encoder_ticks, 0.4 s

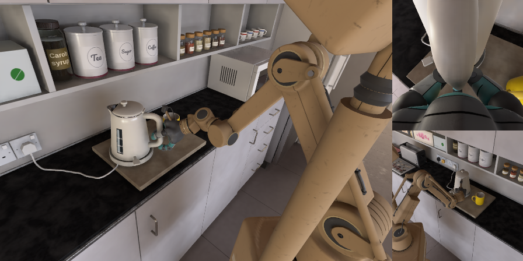R joints -32 42 149 54 55 55, 499 463 123, 14 87 -48, 79 -39 -47, 25, tips 0 -7 118, 8 5 119, -45 26 117. Torso joints 110. Camera -219 412 651, 82 -13 -56, -9 -99 8
1683,2528,3742,2663,2672,2678,25,0,-7,118,8,5,119,-45,26,117,110

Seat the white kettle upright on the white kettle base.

1684,2533,3749,2676,2668,2669,28,0,-9,118,8,5,120,-47,27,117,110
